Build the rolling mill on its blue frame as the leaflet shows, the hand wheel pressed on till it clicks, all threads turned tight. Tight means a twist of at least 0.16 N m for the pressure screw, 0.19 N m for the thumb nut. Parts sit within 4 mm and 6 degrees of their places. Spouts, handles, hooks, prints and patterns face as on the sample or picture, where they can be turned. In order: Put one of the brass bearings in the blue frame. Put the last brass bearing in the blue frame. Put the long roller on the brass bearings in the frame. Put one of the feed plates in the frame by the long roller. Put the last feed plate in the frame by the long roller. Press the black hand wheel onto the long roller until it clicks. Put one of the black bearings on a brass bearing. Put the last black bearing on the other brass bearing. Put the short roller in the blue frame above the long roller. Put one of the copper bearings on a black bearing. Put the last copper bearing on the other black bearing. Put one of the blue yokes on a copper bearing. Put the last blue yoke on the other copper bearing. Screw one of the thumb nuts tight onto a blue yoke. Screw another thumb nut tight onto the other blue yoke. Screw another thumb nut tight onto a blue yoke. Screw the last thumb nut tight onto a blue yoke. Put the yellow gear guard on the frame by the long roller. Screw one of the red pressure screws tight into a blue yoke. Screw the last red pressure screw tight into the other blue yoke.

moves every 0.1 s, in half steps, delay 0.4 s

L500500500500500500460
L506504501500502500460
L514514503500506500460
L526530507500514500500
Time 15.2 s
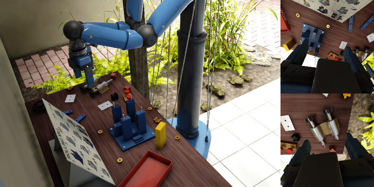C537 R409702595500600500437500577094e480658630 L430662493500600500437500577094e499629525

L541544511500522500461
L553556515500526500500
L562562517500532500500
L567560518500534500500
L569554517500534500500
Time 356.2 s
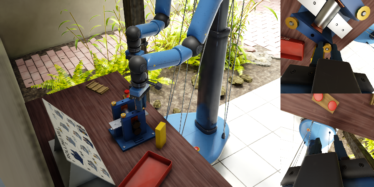C537 R481707577500600500415500552035e522661645 L488703493501600500560499580023e551653541

L499498503501604502510
L501498502501572502508
L501498502500536500500
L501498502500508500500
L501500502500486500500
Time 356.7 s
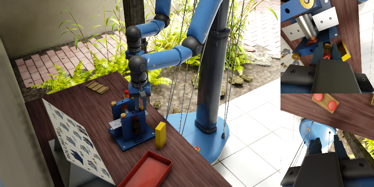C537 R481707577500600500415500552035e522661645 L488703493501600500599499489023e550653541

L500500500500446500500
L500500500500410500500
L500500500500394500500
L500500500500390500500
L500500500500390500500
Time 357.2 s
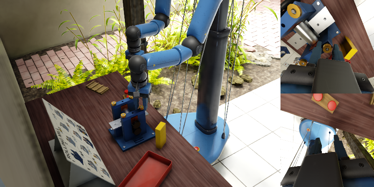C537 R481707578500600500415500552035e522661645 L488703493500600500597500475031e551653541

L501500502500390500500
L501500502500390500500
L500498500502390499500
L500498500502390499500
L500500500500390500500
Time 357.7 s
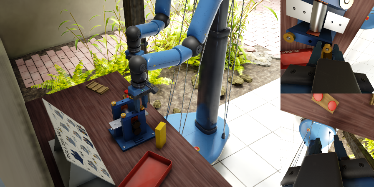C537 R481707578500600500415500552035e522661645 L488703493500600500573500568031e551653541

L500500500499392498500
L500498500499392498500
L500498500500390500500
L500500500500390500500
L500500500500390500500
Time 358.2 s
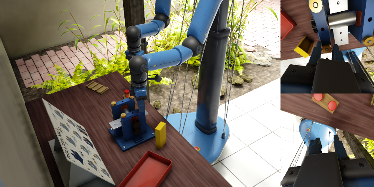C537 R481707578500600500415500552035e522661645 L488703493500600501478499598031e551653541

L500500500500390500500
L500500500500390500500
L500498500500390500500
L500498500500390500500
L501500502500390500500
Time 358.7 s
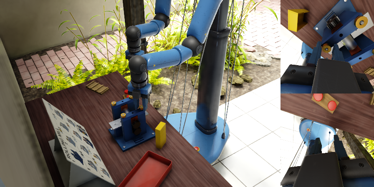C537 R481707578500600500415500552035e522661645 L487703493500600500405500530031e551653541

L503500501500390500500
L500500500500390500500
L500498500500392500500
L500498500499392498500
L500500500499390498500
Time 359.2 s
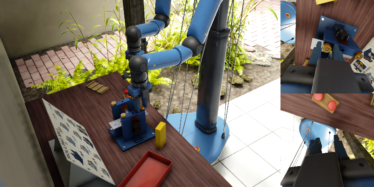C537 R481707578500600500415500552035e522661645 L488703493500600500426500433031e551653541

L500500500500396500494
L500500500500434500500
L501498502500474500500
L501498502500492500500
L500500500500498500494
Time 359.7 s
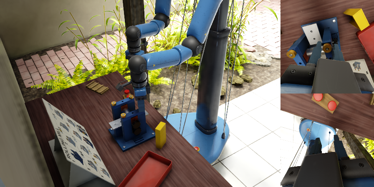C537 R481707578500600500415500552035e522661645 L488703493501600500520500402031e551653541

hold
L500500500500502500494
hold
L500500500500500500500
hold
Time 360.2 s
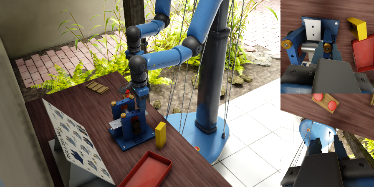C537 R481706578500600500415500552035e522661645 L488703493500600500540500408023e551653541

hold
L500500500500546500500
L500500500500592500500
L500500500500608500500
L500500500501610502500
L500500500501610502504
L500500500500610500500
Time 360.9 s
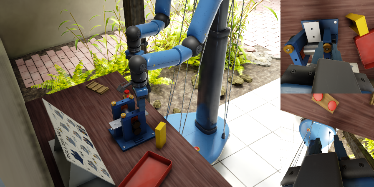C537 R481707578500600500415500552035e522661645 L488703493501600500517500401022e551653541

L500500500500610500500
L500500500501610502500
L500500500501608502500
L500500500500610500500
L500500500500610500500
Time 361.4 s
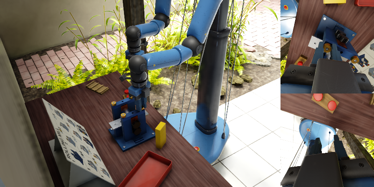C537 R481707578500600500415500552035e522661645 L488703493500600500423500436022e551653541

L500500500500610500500
L500500500500610500500
L500500500500610500500
L500500500501610502500
L500500500501610502500
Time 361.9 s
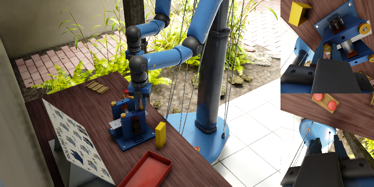C537 R481707578500600500415500552035e522661645 L488703493500600500406500533022e551653541

L500500500500610500500
L498500501500608500500
L498500501501610502500
L498500501501610502500
L500500500500610500500
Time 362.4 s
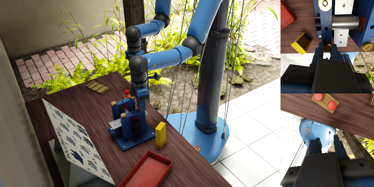C537 R481707578500600500415500552035e522661645 L488703493500600500482500598022e551653541

L500500500500610500500
L500500500500610500500
L500500500500610500500
L500500500500610500500
L501500502500604500510
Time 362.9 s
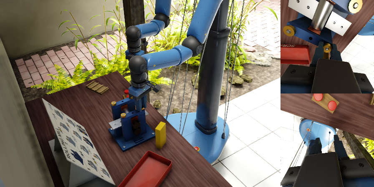C537 R481707578500600500415500552035e522661645 L488703493500600500575499566022e551653541

L501500502500572500509
L501500502500536500500
L501500502500508500500
L501500502500486500500
L500500500500446500500
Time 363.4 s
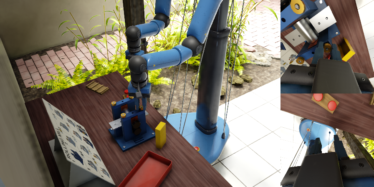C537 R481707578500600500415500552035e522661645 L488703493501600500596499473022e551653541

L500500500500410500500
L499498498500394500500
L500498500500390500500
L500500500500390500500
L500500500500390500500
